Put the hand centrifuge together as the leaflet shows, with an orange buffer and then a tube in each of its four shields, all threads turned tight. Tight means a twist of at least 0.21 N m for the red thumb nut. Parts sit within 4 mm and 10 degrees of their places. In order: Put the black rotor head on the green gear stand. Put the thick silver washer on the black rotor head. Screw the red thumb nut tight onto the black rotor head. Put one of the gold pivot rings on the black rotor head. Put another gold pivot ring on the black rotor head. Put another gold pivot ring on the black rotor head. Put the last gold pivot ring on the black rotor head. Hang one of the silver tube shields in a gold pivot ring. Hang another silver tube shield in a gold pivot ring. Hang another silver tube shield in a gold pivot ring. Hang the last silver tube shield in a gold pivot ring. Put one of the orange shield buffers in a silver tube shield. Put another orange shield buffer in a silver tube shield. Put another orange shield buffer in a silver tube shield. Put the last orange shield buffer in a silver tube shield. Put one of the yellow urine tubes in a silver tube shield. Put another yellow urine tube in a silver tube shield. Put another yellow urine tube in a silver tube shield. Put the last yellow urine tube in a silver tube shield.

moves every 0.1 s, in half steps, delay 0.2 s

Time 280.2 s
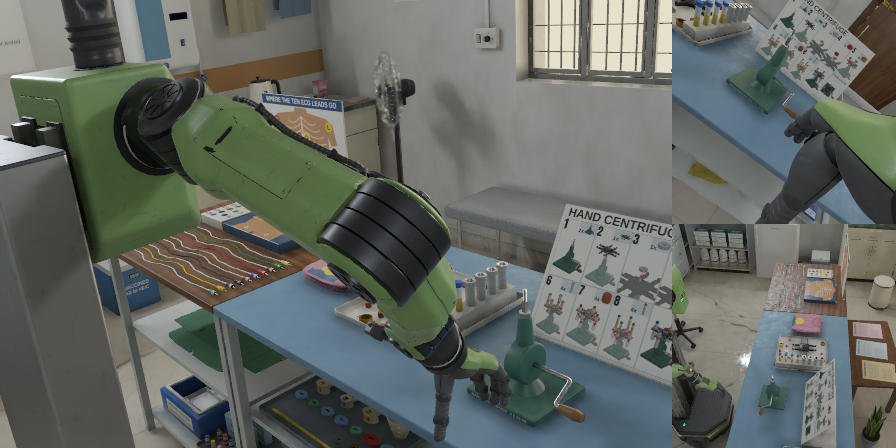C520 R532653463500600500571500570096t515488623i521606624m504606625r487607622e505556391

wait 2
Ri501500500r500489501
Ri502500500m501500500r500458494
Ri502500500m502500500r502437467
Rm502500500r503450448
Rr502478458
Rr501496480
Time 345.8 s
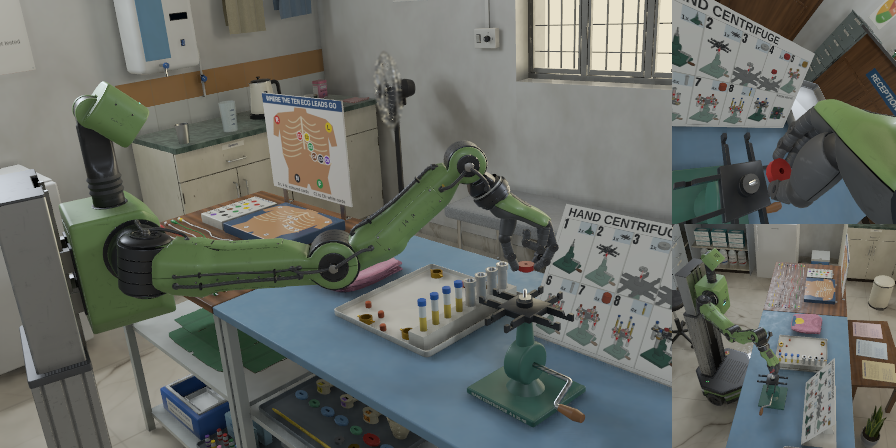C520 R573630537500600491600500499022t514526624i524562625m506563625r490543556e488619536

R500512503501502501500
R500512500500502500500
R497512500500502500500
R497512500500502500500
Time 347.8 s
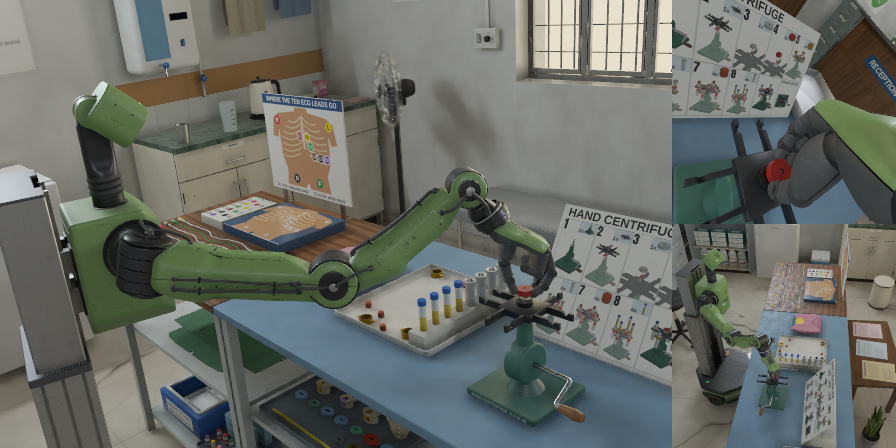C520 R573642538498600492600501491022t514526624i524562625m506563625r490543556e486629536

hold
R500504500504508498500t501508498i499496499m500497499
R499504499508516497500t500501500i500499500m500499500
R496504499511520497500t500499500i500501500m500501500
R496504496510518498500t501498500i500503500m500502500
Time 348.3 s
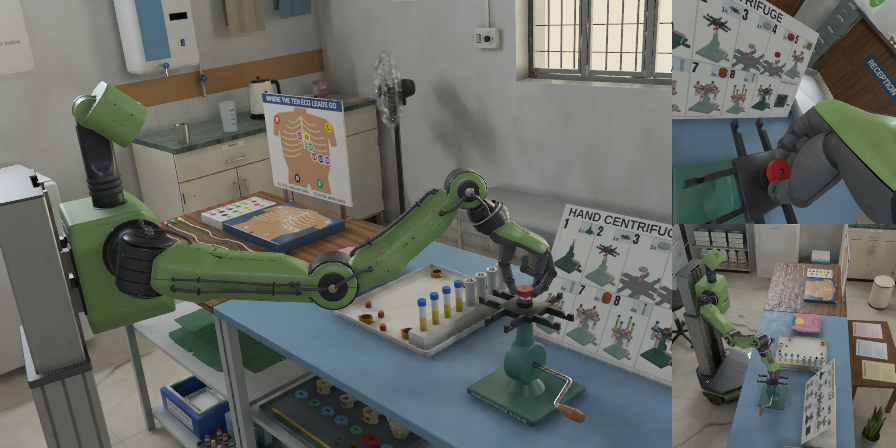C520 R573642538499600494599500488023t513526624i524562625m506564625r490543556e486630535

R493502480506518500500t501496500i500504500m500503500
R495500463503514500500t501494500i500508500m500506500r500499501
R517498464500504500500t501497500i499507500m500506500r500499505
R536500478500492500500i500505500r500498506
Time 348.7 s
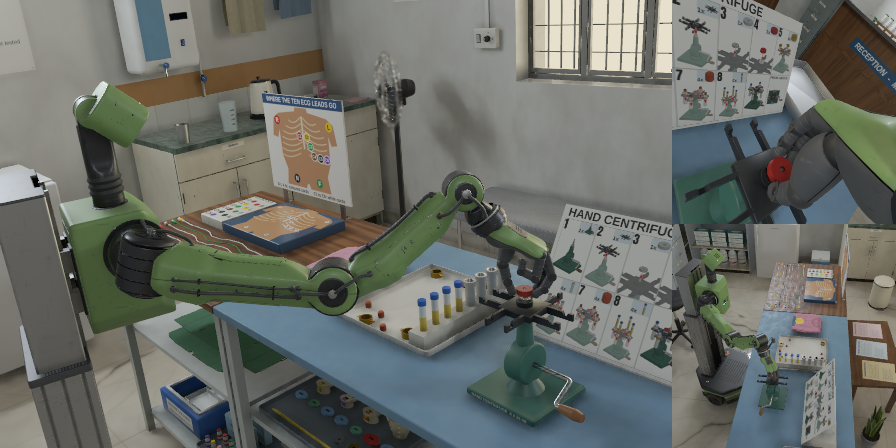C520 R572642536500600500597500475030t514522624i524567626m506567625r490543556e486632533

R520500505t500501500i500501500r500498506
R494500524t500501500r500499505
R489500542500494500500
R502500548500490500500t503502500
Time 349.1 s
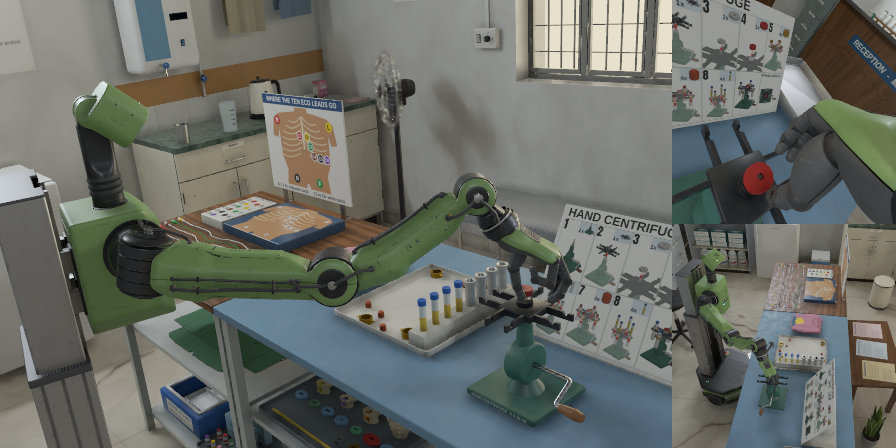C520 R576642533500600500597500478037t513520624i524573626m506572625r490540563e487627533

R522498541500484500500t505502500r500500501
R530500530500484500500t506505500
R501500525500494500500t505508500
R462500525499506499500t502509499
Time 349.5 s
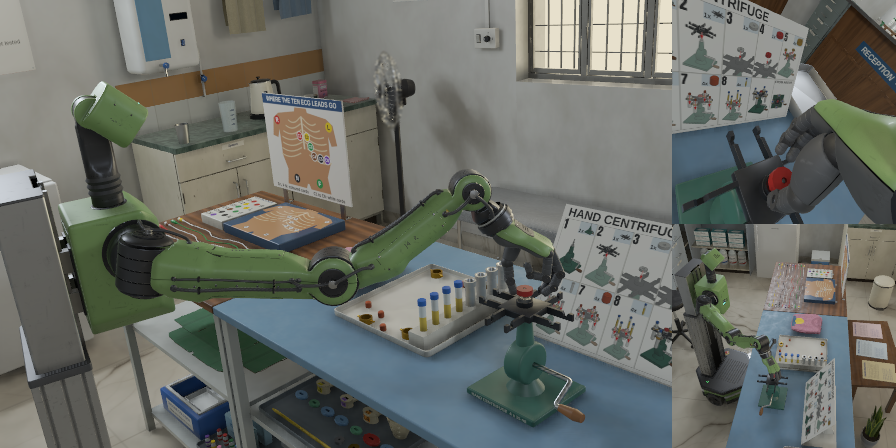C520 R577642541499600500599501486043t514515625i524572626m506572625r490540566e487623538

R435502527500512497500t500504500
R454498509501510499500t498500500
R492500485501508501500t498498500
R509500454500510503500
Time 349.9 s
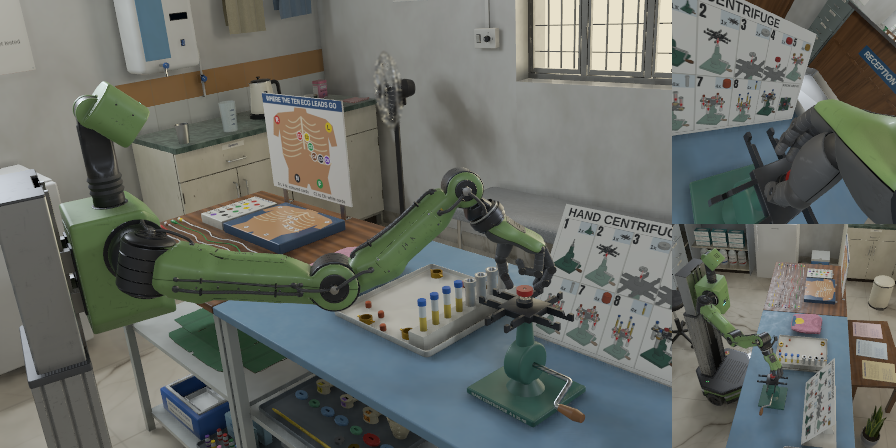C520 R570642546501600500598499482034t517523624i524572626m506572625r490540566e485635538

R497500432501518501500
R476500435500522500500
R462498455500520500500m499496499
R490500478499506501500i499496499m500499500
